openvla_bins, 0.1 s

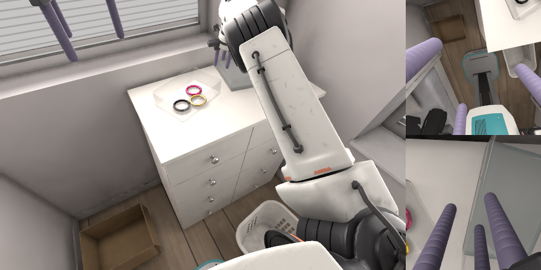R 88 -335 893, -8 44 90, 23 -87 44, 48. L -236 -196 394, 0 65 76, 88 -36 31, 116. Camera 547, 0 -65 -76

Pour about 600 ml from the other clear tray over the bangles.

128 135 136 129 127 129 70 128 128 128 128 128 128 255
